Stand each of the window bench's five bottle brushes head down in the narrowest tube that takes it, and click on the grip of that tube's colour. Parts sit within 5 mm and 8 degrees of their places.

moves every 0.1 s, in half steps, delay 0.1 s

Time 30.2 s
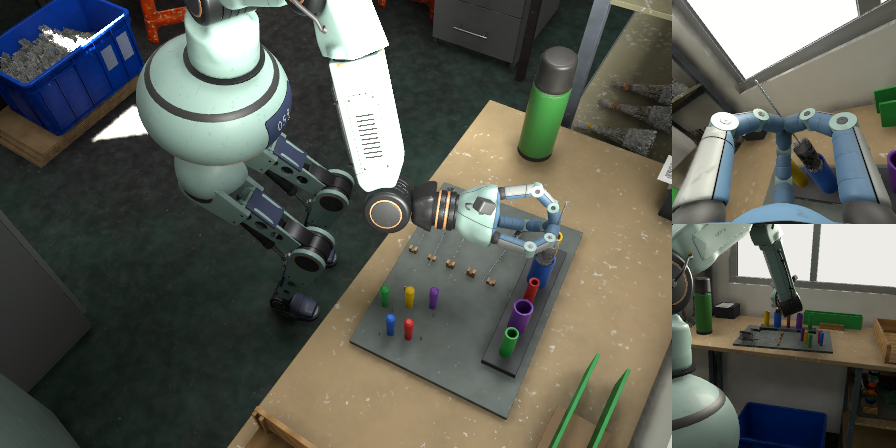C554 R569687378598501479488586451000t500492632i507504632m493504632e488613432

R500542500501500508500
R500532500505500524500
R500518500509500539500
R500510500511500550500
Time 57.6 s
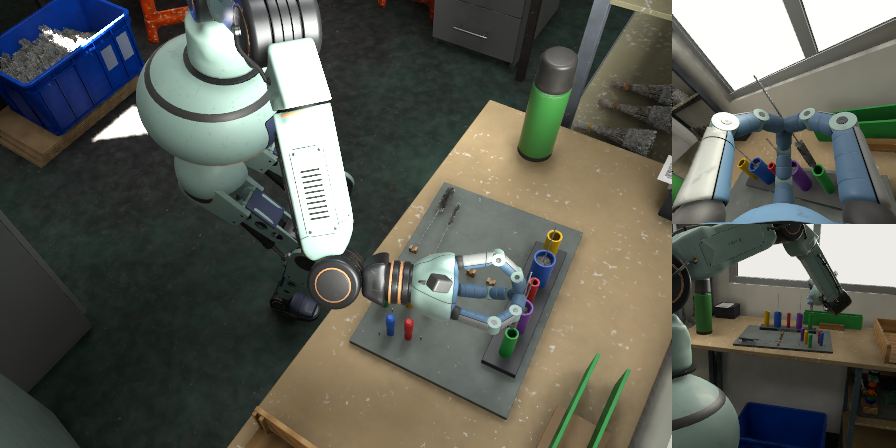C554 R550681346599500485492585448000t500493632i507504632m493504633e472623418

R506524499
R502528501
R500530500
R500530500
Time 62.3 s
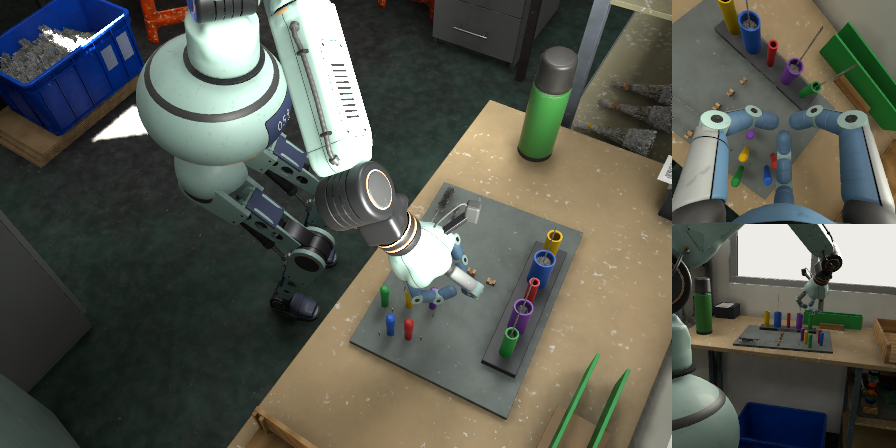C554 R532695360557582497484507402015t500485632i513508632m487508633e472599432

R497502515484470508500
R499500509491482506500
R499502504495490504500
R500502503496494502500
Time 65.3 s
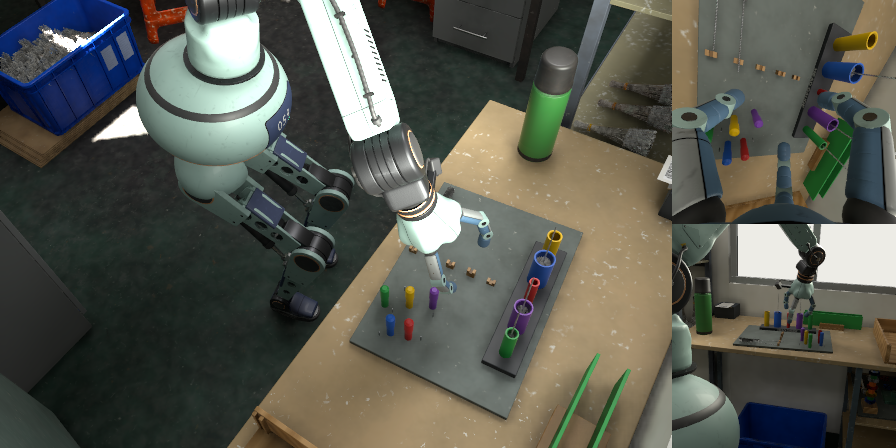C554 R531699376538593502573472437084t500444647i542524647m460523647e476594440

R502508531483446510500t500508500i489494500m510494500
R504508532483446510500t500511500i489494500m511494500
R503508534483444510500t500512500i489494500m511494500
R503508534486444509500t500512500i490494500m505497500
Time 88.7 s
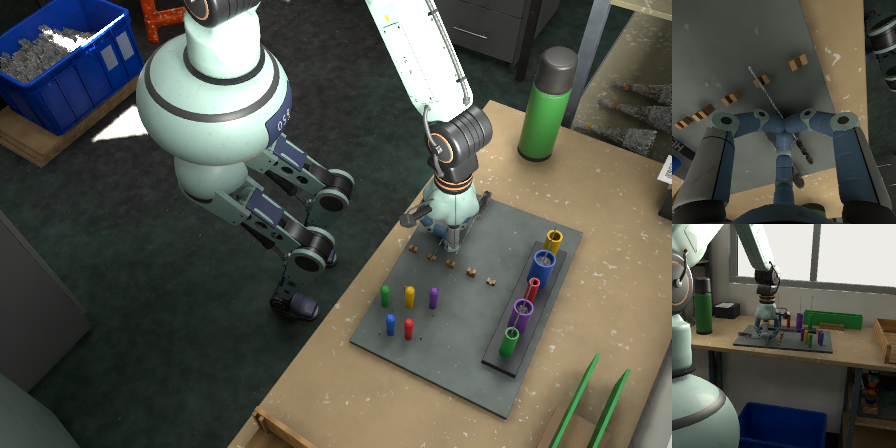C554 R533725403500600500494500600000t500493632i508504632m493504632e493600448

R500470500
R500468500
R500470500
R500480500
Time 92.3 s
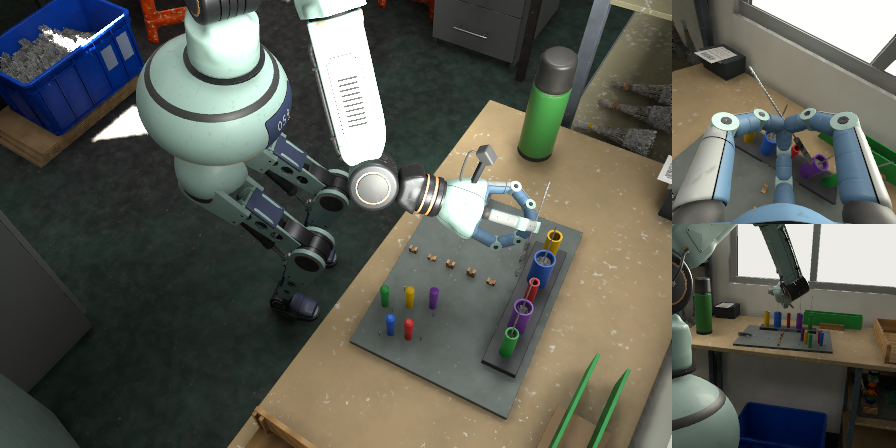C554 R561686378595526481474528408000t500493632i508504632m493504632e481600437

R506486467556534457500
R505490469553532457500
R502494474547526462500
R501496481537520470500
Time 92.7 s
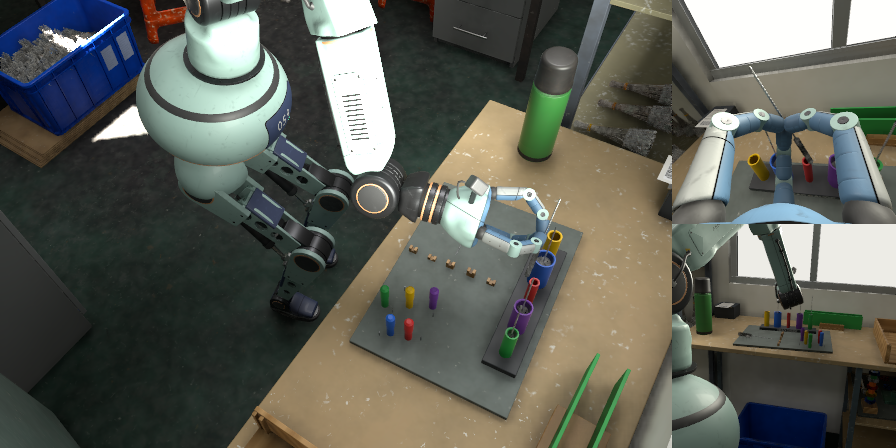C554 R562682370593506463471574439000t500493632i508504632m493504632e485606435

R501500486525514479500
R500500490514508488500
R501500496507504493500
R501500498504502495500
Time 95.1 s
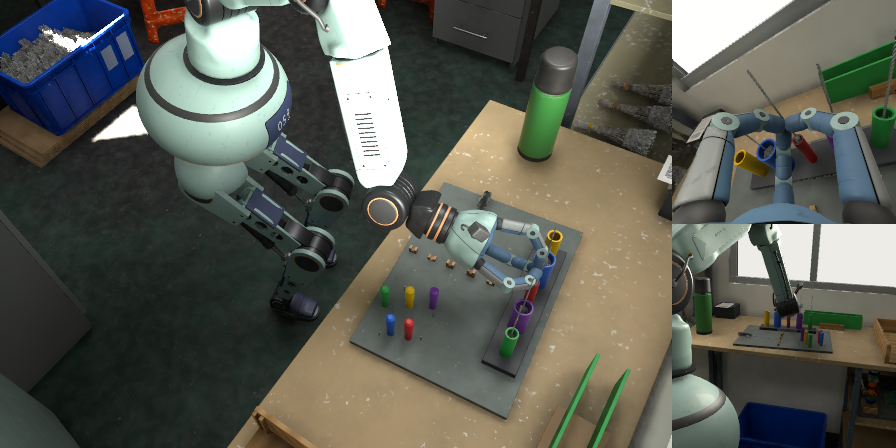C554 R563699367587525458458582461000t500493632i508505632m493504633e488612433

R501508498523500546500
R501508498520500541500
R501506498516502536500
R501506498513502527500
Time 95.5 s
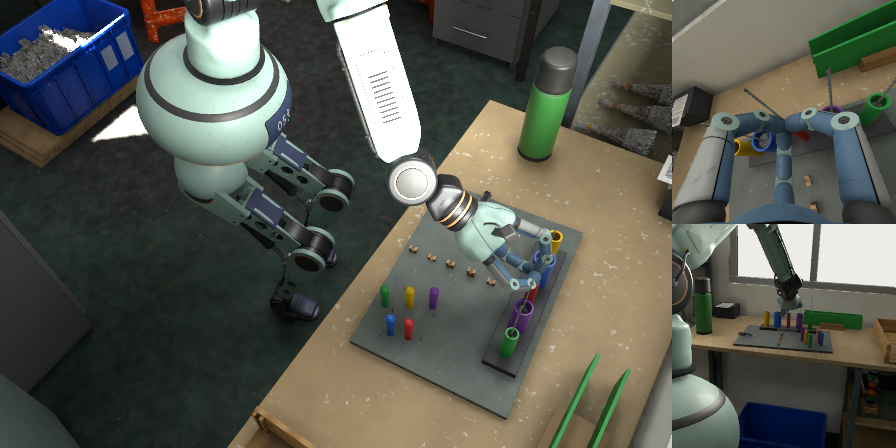C554 R563702367574557465434570473000t500493632i509505632m493504632e486603439

R500506497509502519500
R501506498505500511500
R501506498504500505500
R501506498
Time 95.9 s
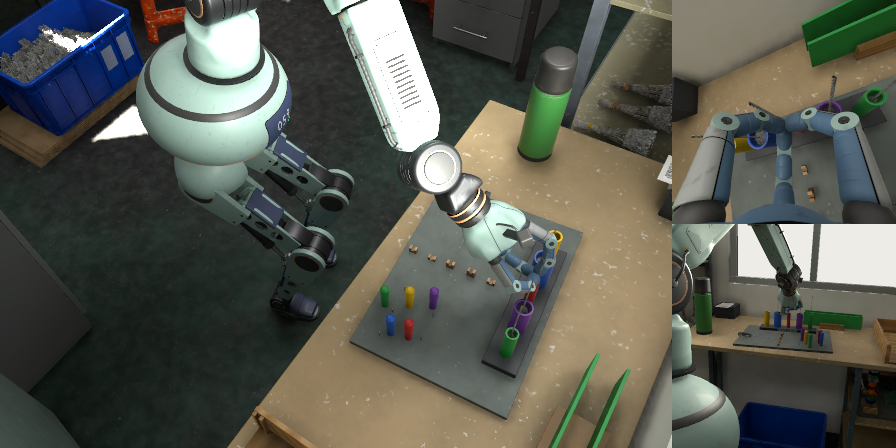C554 R563703367566567467425563477000t500493631i508505632m494504632e487602440

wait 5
Rt500501500i498499499m502499499
Rt500499500i499500500m501500500
Rt500498500i502501500m498501500
Rt500496500i504502500m496502500
Rt500493501i506504500m494503500
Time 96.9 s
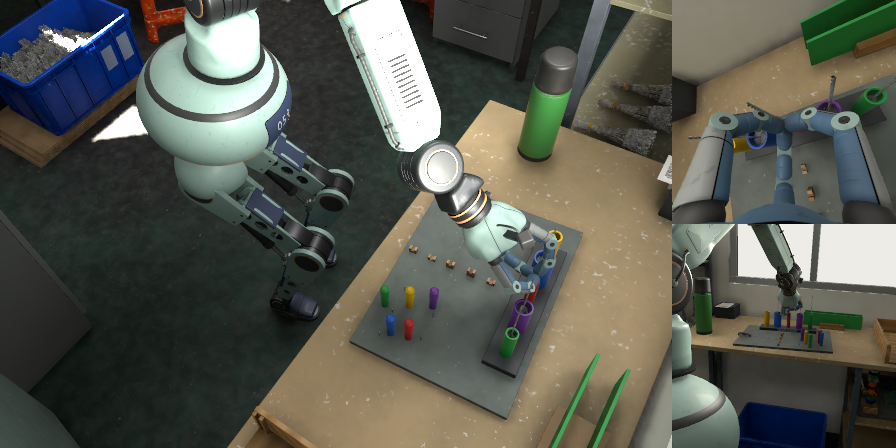C554 R563704367566568468425562478003t500492631i510505632m492505632e487602440

Rt500492502i503502501
Rt500492502
Rt500497501
Rt500500501
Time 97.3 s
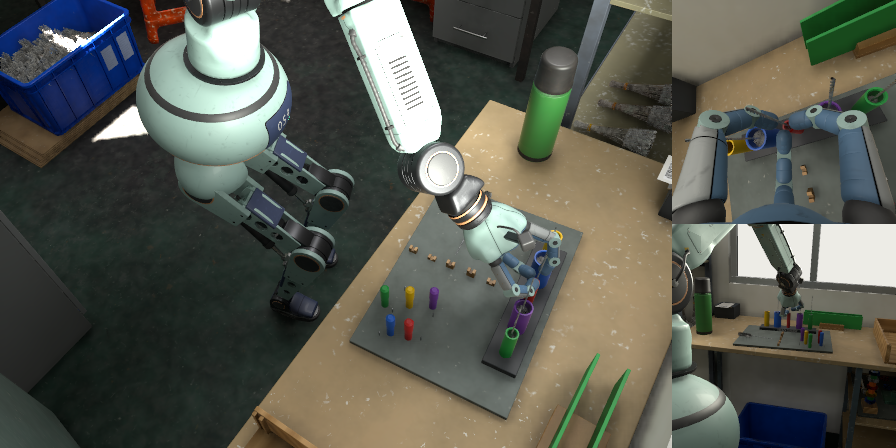C554 R563704367566568468425562478015t500483632i513507633m488507632e487602440

Rt500502500
hold
hold
R491490506
R479478512499498502500
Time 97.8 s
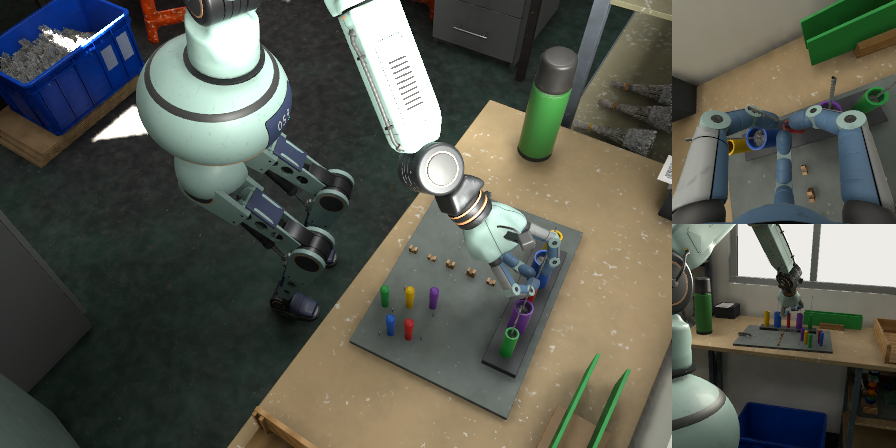C554 R563704367566568468425562478014t500485633i513507633m487508632e487602440

R464470519490486507500
R456468523479472515500
R461478523468454524500
R472492522459438530500
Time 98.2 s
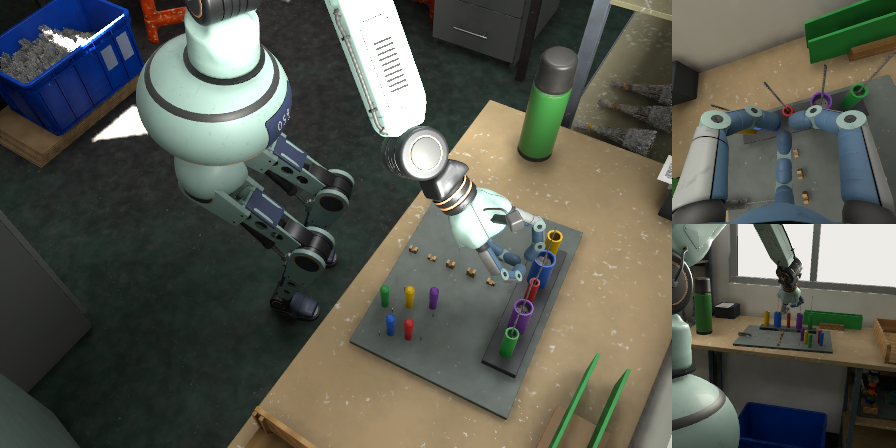C554 R556698371566569469425556465014t500485633i513507633m487508632e483595444

R478500516454430533500
R483504513455428532500
R488506513456426530500
R489508515456426530500
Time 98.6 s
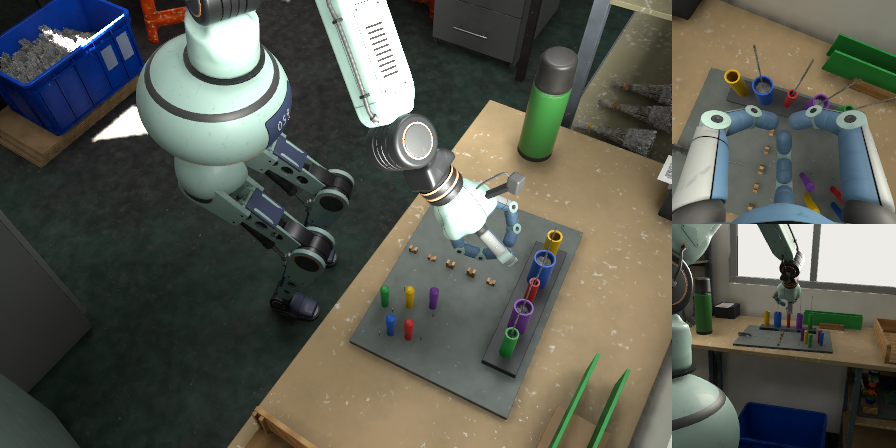C554 R550697375562576479452515413014t500485633i513507633m487508632e480592444

R491508513456426527500
R492508514460424525500
R495508514460424525500
R498508513460422525500
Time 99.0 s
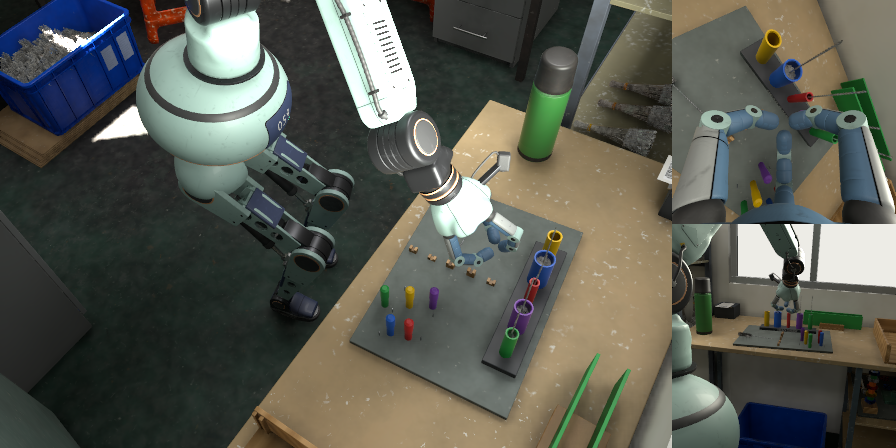C554 R548699378557581487500483401014t500485633i513507633m487508632e480593444

R498510516462420525500
R498512516464422523500
R500512517465422521500
R500512520468418521500
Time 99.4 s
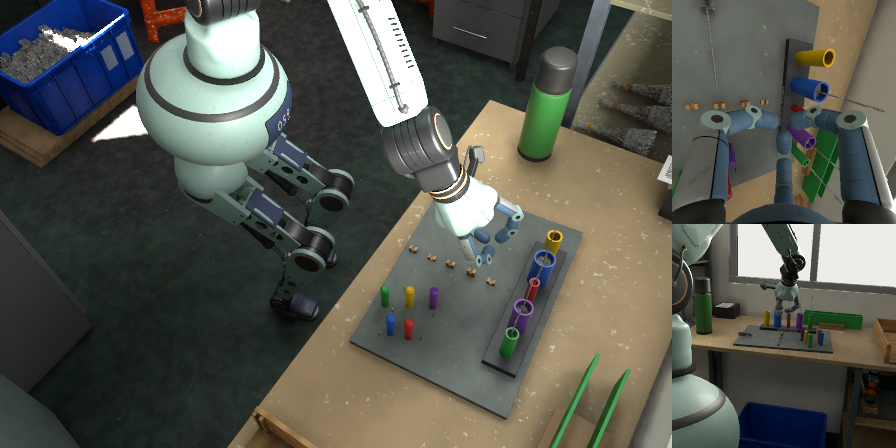C554 R547702382547588494565461435014t500485633i513507633m487508632e482594445

R499512519469418522500
R499514519470418521500
R499514522473418520500
R498514523475418521500
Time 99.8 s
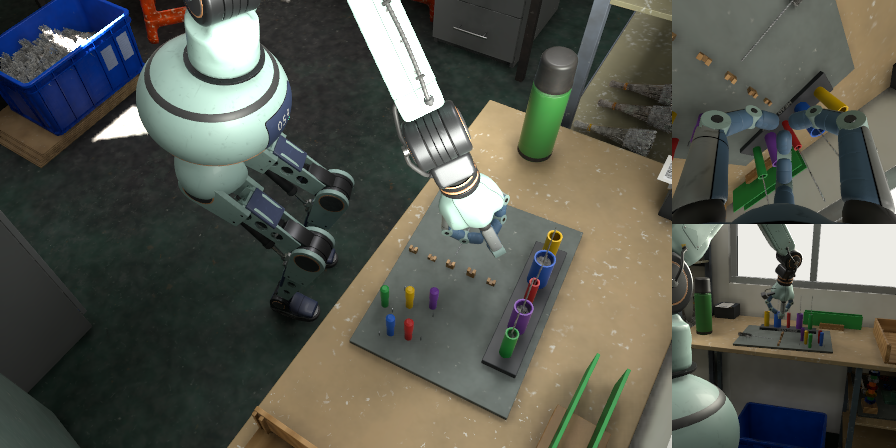C554 R547704386537593498592463487014t500485633i513507633m487508632e484595445

R498514523476416520500
R497516525479414519500
R495516524483414520500
R492516524485416521500
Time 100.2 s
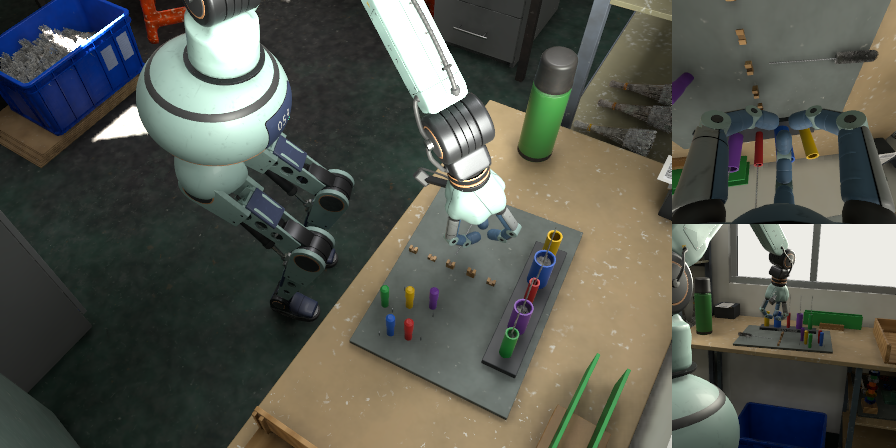C554 R545708392522598500579482559014t500485633i513507633m487508632e488597447

R492516524486416519500
R491516523489418519500
R490514520493426517500
R493510517497442515500
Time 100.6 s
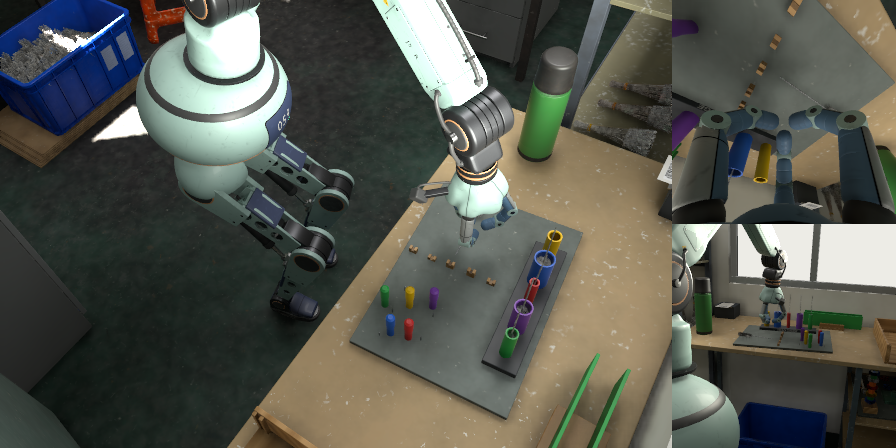C554 R543712397507600500530498595014t500485633i513507633m487508632e492599449

R495506511497460510500
R495504506498474506500
R496502505500486503500
R498502503500494503500
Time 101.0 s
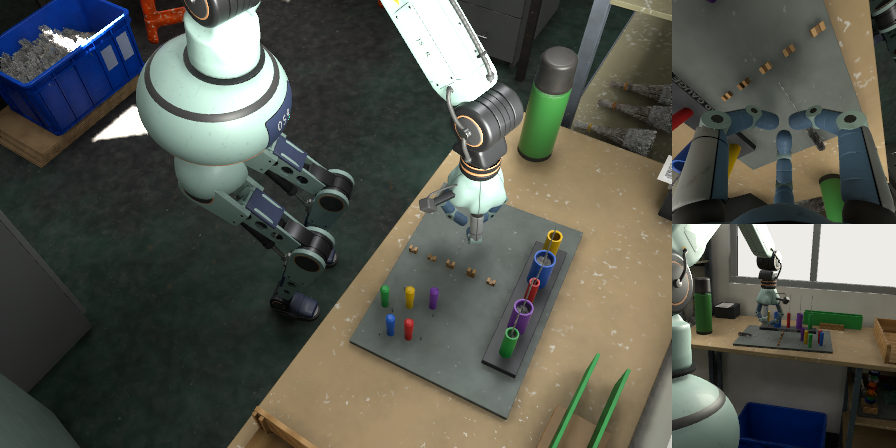C554 R541713399500600500502500600014t500485633i513507633m487508632e493599449

hold
R500500500500498500500
hold
hold
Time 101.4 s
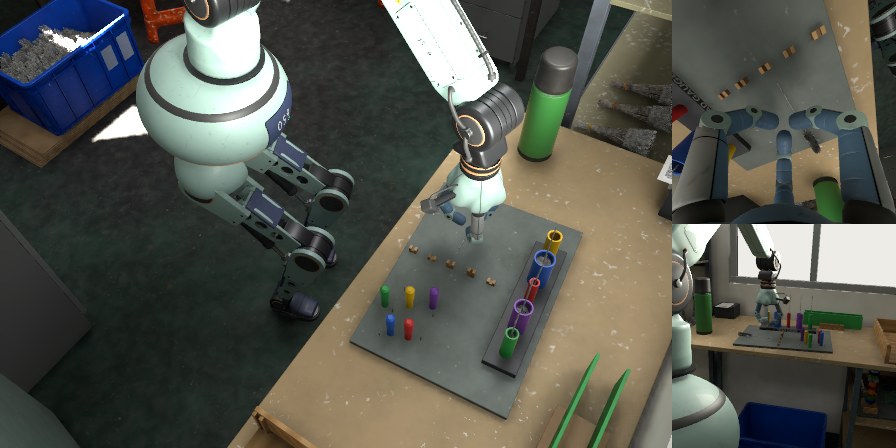C554 R541713399500600500499500600014t500485633i513507633m487508632e493599450

R502510504500502500500
R501524508
R499540509
R497550508
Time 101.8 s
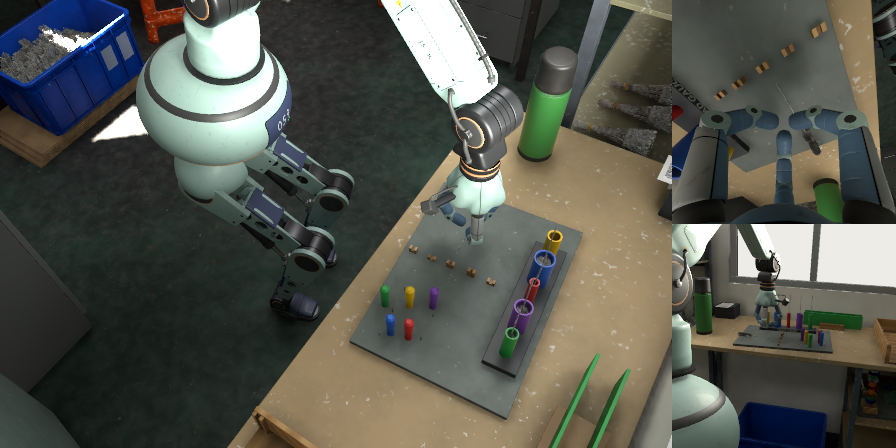C554 R541716400500600500500500600014t500485633i513507633m487508632e494600449

R499544504
R502534501
R500522500
R500516500
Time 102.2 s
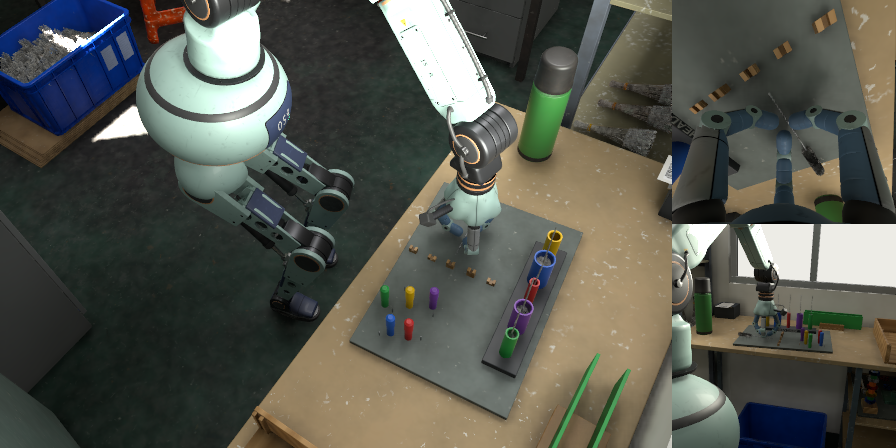C554 R541725401500600500500500600014t500485633i513507633m487508632e497605447

R500508500
hold
Ri501501500
hold
Rt500505500i496498500m504498500
R501502498
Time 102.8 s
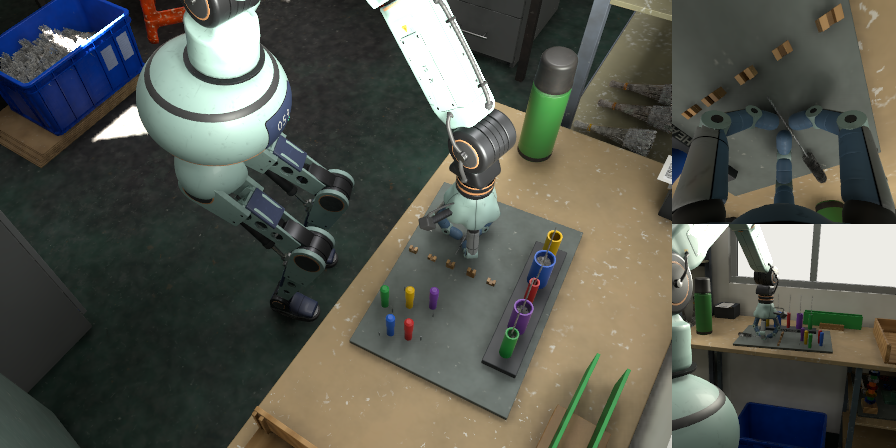C554 R541727401500600500500500600013t500485632i513507632m487507632e497606447

R501504498m504498500
Rt500504500i496498500m504497500
Rt500504501i496498501
Rt500504501i501501501m504498501
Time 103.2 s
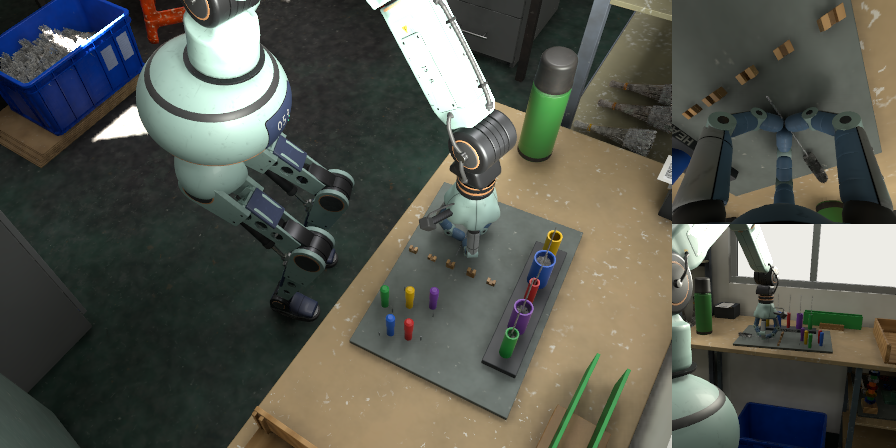C554 R541727401500600500500500600004t500491632i509505632m491505632e497606447

Rt500504500m504498500
Rt500501498i497498498m502499498
Rt500502497i494496496m504497496
hold
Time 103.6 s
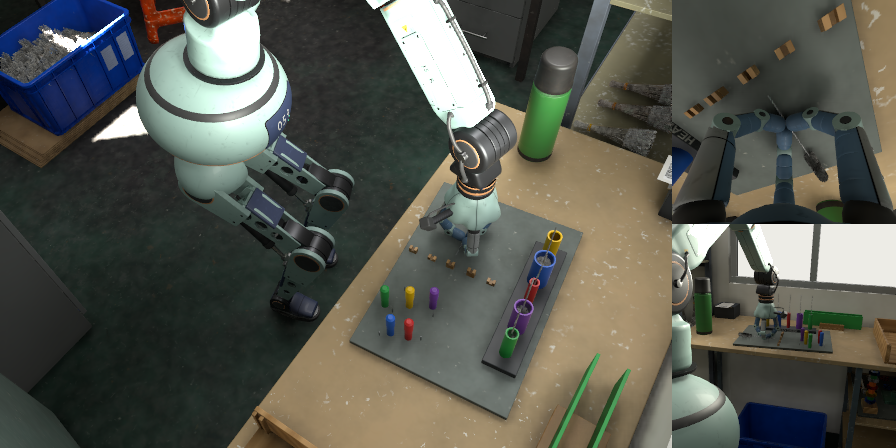C554 R541727401500600500500500600002t500493633i509506633m493504633e497606447

Rt500503498
R500498500
R500492500
R500486500
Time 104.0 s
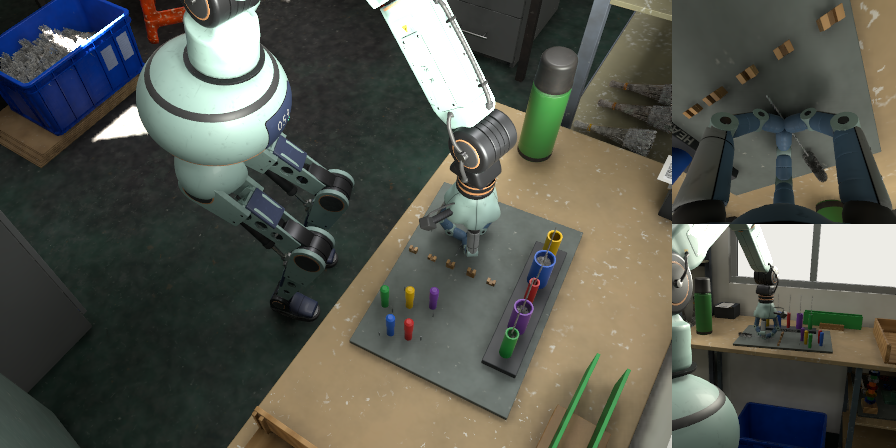C554 R541726401500600500500500600000t500492632i508504632m493504632e497606447

R500480500
R500474500
R500470500
R500468500
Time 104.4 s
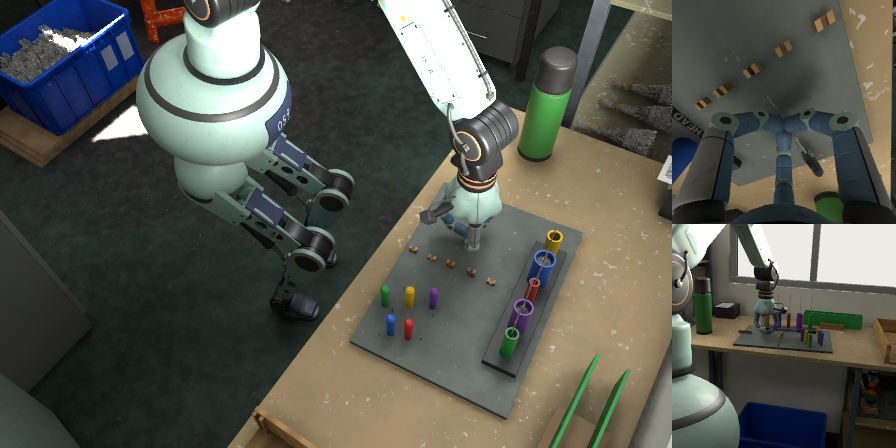C554 R541722401500600500500500600000t500492632i507504632m493504632e496603448

R500470500
R500480500
R500488500
hold
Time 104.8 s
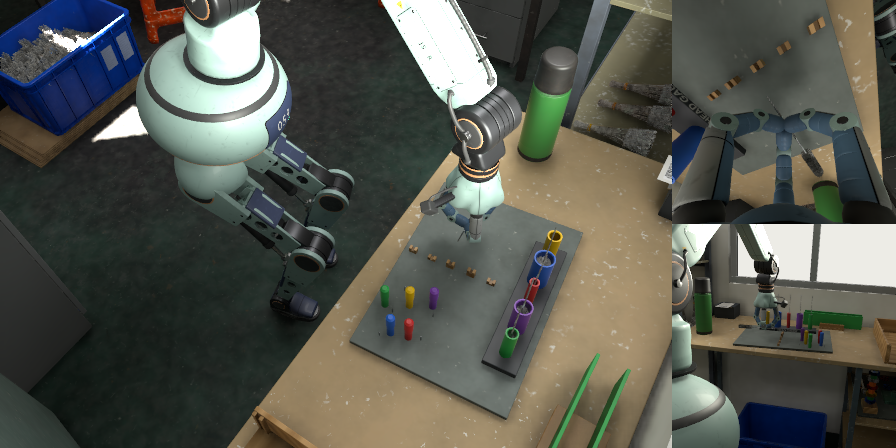C554 R541716401500600500500500600000t500492632i507504632m493504632e494600450

hold
hold
R504494495493498500500
R509484491486494502500
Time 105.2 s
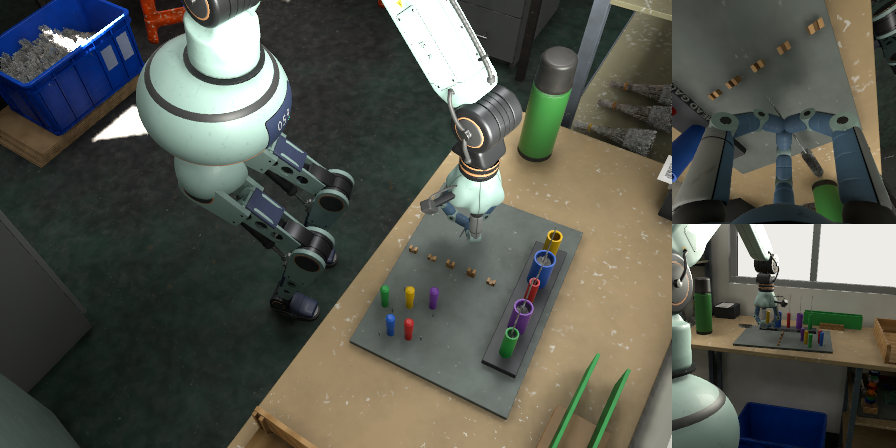C554 R542715401500600498500502600000t500492632i507504632m493504632e494599450

R517472490475488507500
R525462483464482509500
R530454482457476511500
R534448480453472513500
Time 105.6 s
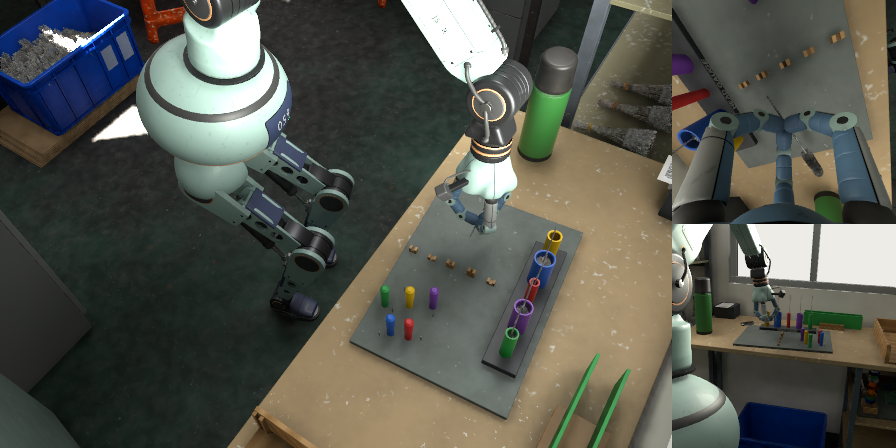C554 R546708396496596474486525596000t500492632i507504632m493504632e495596457

R536448481452470512500
R536448484453470513500
R538446485452470515500
R538446485451470514500
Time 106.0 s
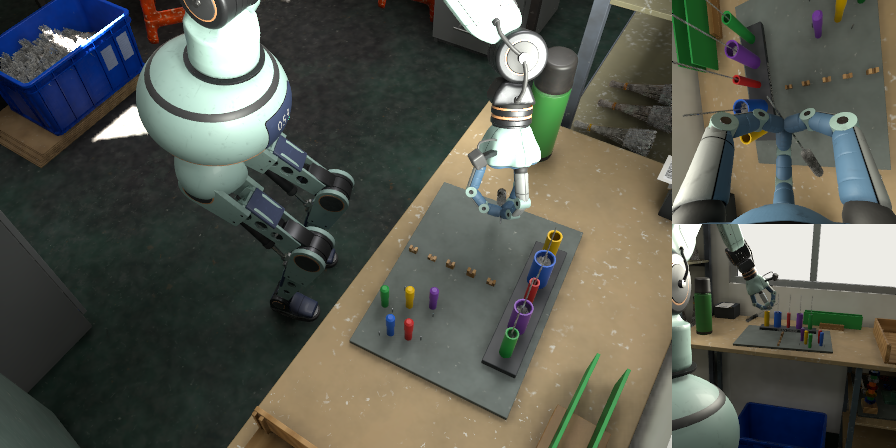C554 R554695391496580441462554575000t500492632i507504632m493504632e497593465

R537448487451472514500
R537446490449474512500
R539448491447476509500
R540450492445478507500
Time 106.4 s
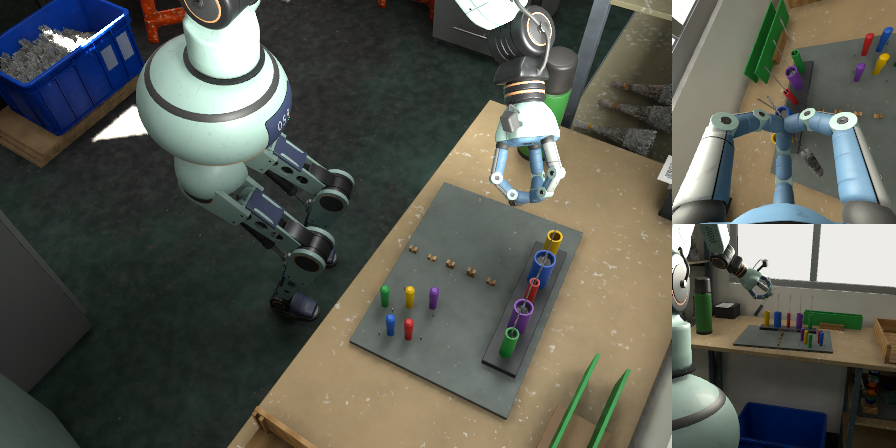C554 R562683388505553415444572541000t500492632i507504632m493504632e500593470

R541458495446478503500
R540466497446478496500
R534478497454480489500
R528494498465484487500
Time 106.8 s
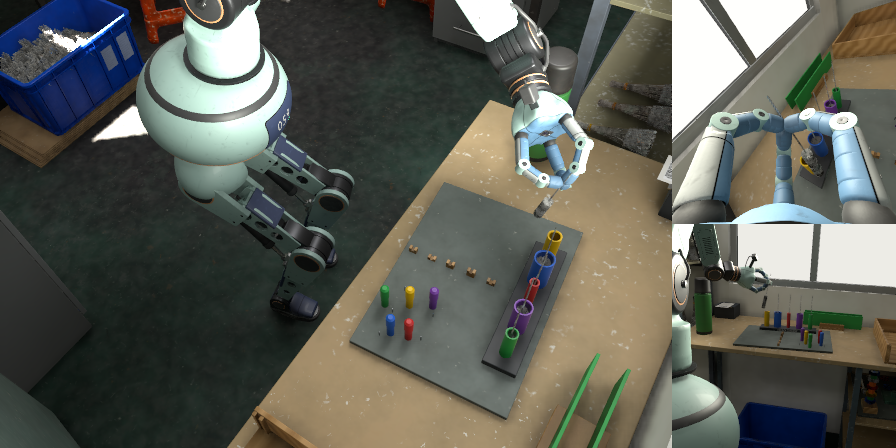C554 R572674387520518404443582503000t500492632i507504632m493504632e505599470

R520502500475488490500
R514504501483492493500
R507504500491494496500
R503504500495496496500
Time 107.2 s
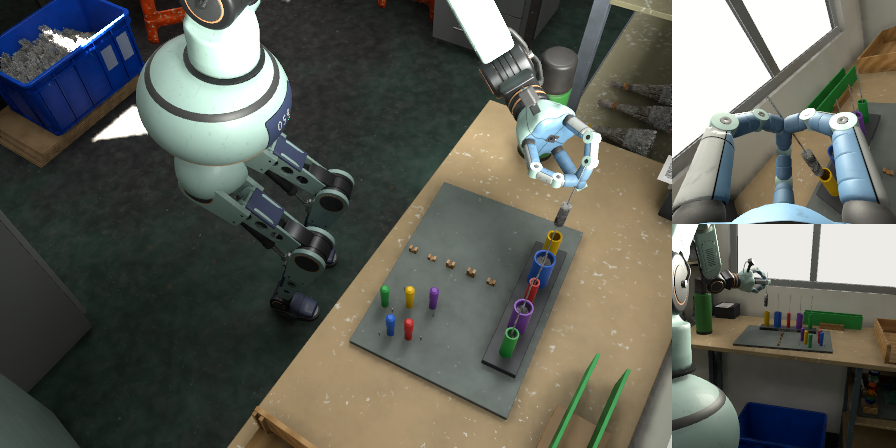C554 R575674387527504404448585489000t500492632i507504632m493504632e508604469

hold
hold
hold
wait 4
R495508496
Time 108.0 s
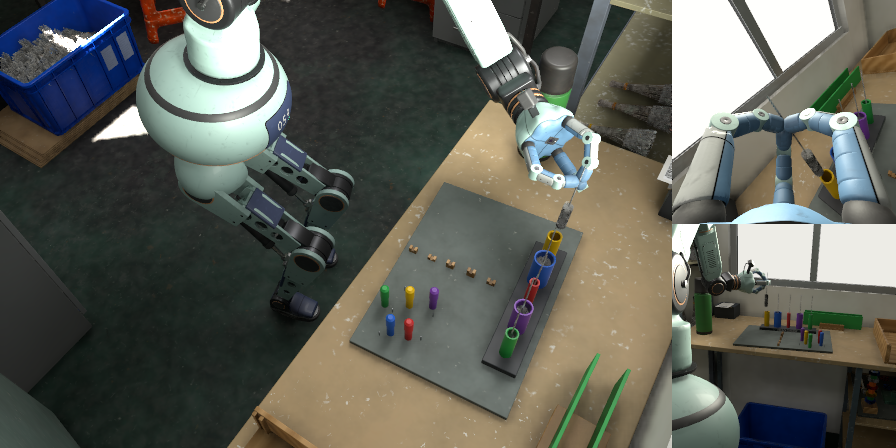C554 R576674387529502404449585487000t500492632i507504632m493504632e509605468

R489518495498500499500
R491526496
R497530498
R500532500
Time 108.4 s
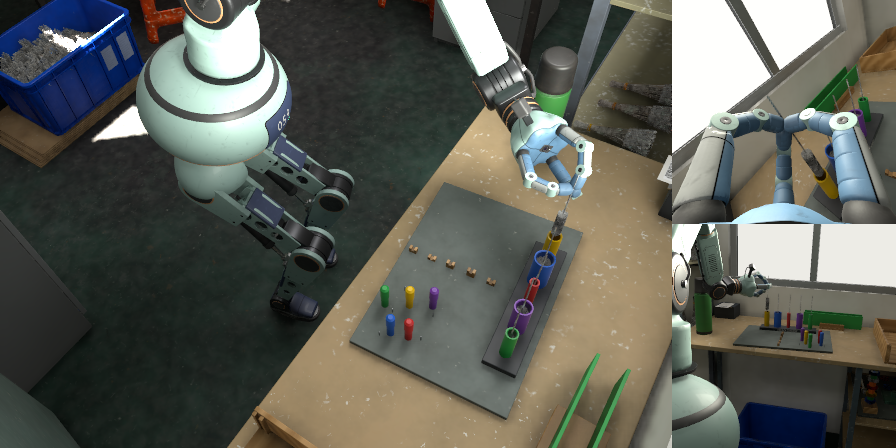C554 R574678386529502404450585486000t500492632i507504632m493504632e509607467

R500534500
R500542500
R500550500
R500550500
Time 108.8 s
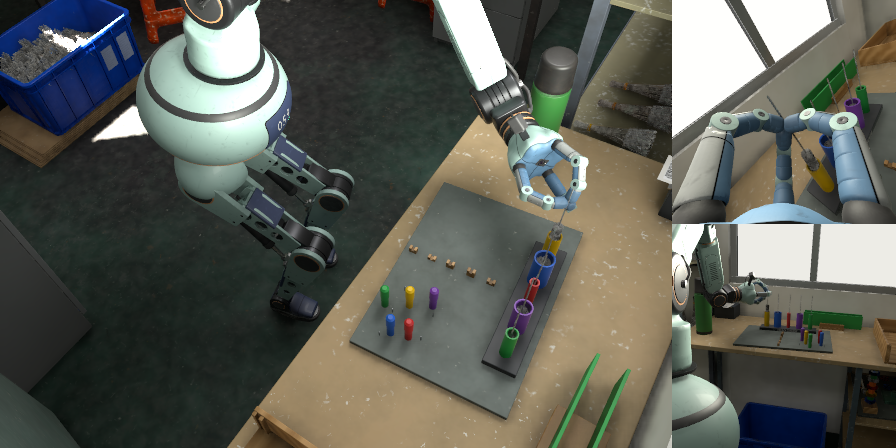C554 R574687386529501404450585486000t500492632i507504632m493504632e512612466

R500542500
R498532499
R500522500
R500510500
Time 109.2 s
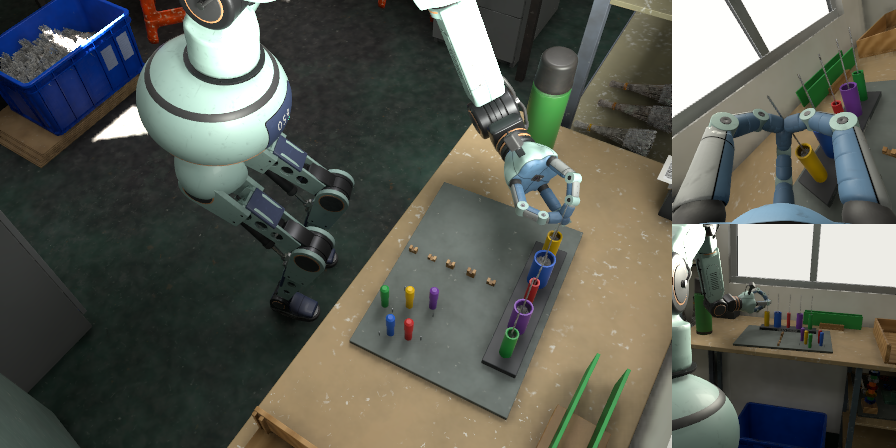C554 R574695386529501404450585486000t500492632i507504632m493504632e515620465

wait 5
Ri497499498m503498498
Rt500498499i500501499m500500499
Rt500494500i504503500m495503500
Rt500493501i506504501m494504501
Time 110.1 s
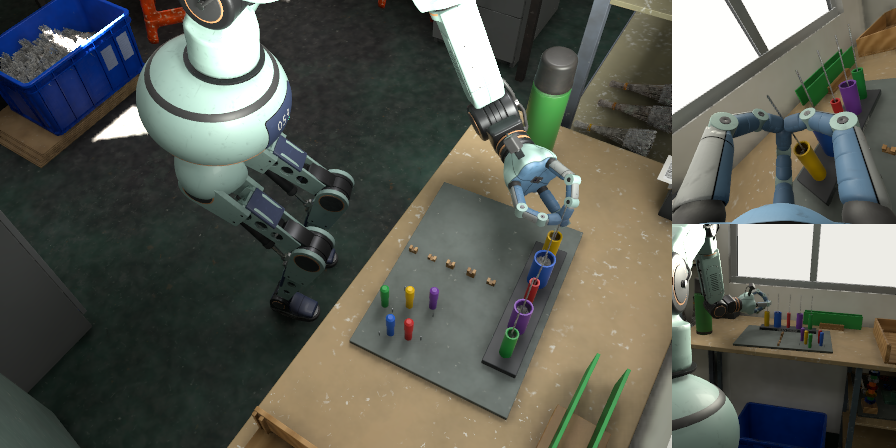C554 R574696386529501404450585486003t500490632i508505631m492504632e516620464

hold
hold
Rt500499500
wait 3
R495500514
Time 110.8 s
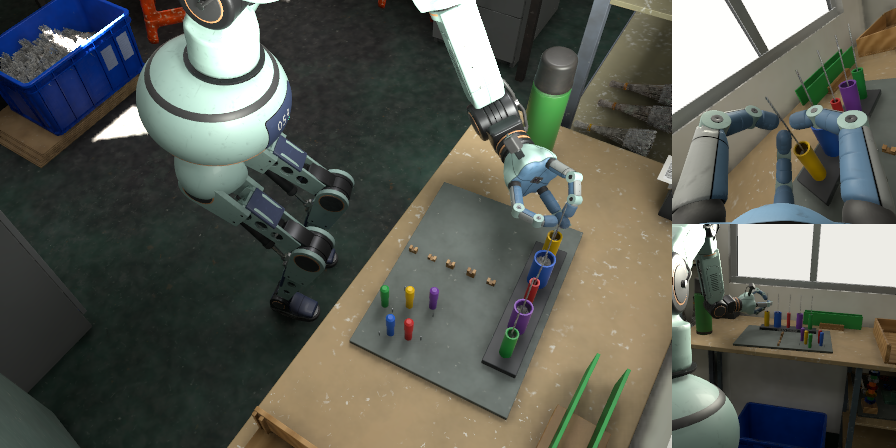C554 R574696386529501404450585486014t500485633i513508633m487508633e516621464

R491500530501500498500
R482500546506504492500
R476502550508506486500
R480502535509508484500
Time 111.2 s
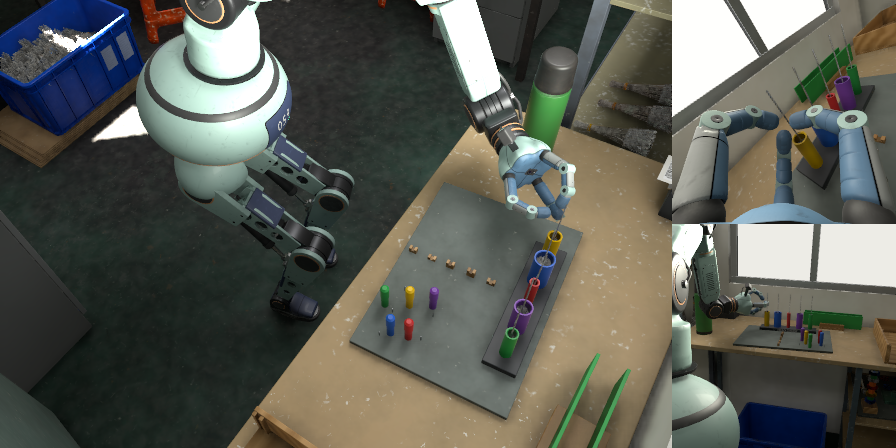C554 R572696392528503404452587488014t500485633i513508633m487508633e516618468

R488500516508508486500
R492502504504506491500
R494502501504502495500
hold
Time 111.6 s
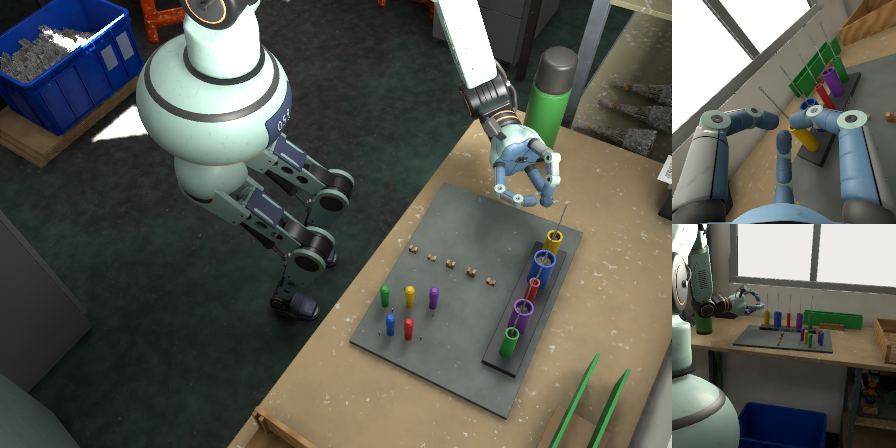C554 R568696397523505403461592495015t500485633i513508633m487508633e516616471

hold
hold
Rt500497502i502501502m498501502
Rt500484511i514508511m485508511
Rt500461517i535520517m464520517
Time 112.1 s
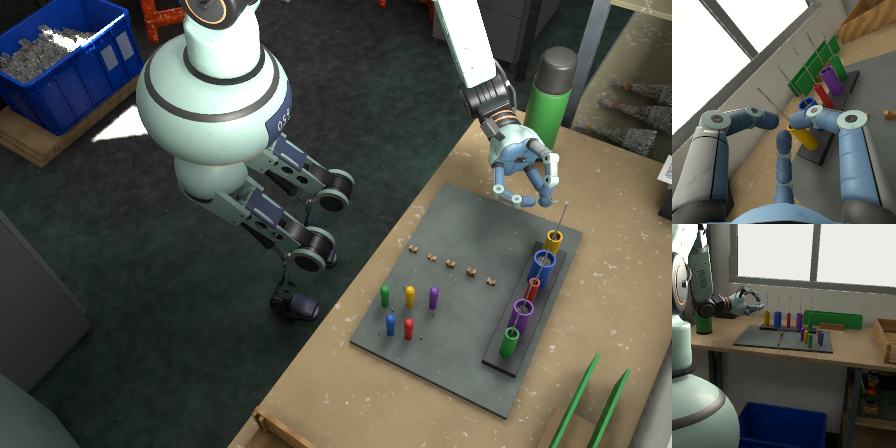C554 R568696397524506403461592496015t500484633i514508633m487508633e516616471

Rt500446512i545526512m455526512
Rt500452503i540523503m460523503
Rt500470497i527516497m473516497
hold
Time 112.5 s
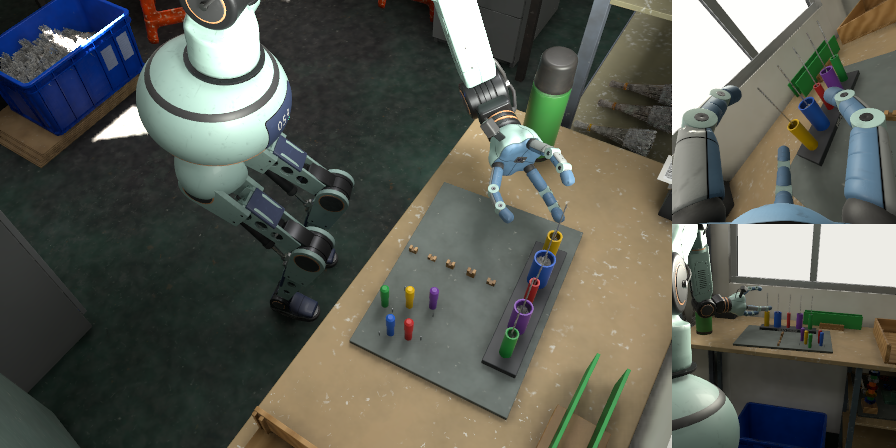C554 R568696397524506403461592496118t500431650i557533650m443533650e516616471

hold
hold
R497500500502502494500t500513499i490494499m510494499
R494500501504504491500t500513500
